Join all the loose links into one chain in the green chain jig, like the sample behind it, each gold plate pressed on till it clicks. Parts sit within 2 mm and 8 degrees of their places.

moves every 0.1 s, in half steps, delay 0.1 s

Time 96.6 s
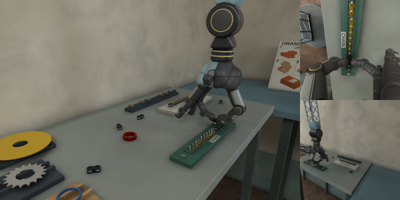C517 R549561397500600500423500563007t500483658i530609670m500512660r470597676e571380379

R487504485500496500500
R483504480
R485504481500498500500
R491504489
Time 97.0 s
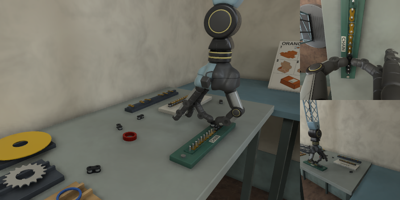C517 R546562393500600500421500562007t500483658i530609670m500512660r470597676e567380377

R496506495
R500506500
R501506502
R501508502
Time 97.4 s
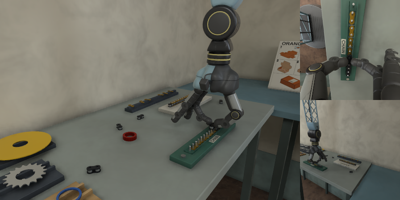C517 R546563393500600500421500562007t500483658i530609670m500512660r470597676e566381378

R500508500
R500506500
hold
hold
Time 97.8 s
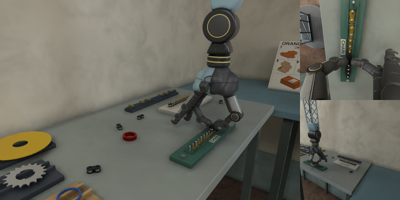C517 R546564393500600500421500562007t500483658i530609670m500512660r470597676e565382378

hold
R502508499505502506500t500503499m500496498r500499500
R502514499509504511500t500499500m500499500r500499500
R502512499508504509500m500501500r500501500
R502506499r500501500
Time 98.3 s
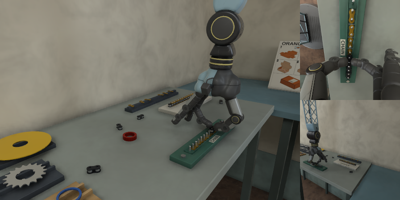C517 R546566393495600504422494563007t500482659i530609670m500512660r470596676e562383377

Rt500498500m500502500
R500500500t500496500i500506495m500505500r500511494
R500498500t500493500i500508494m500508500r500515491
R500492500t500495500i500509494r500516490
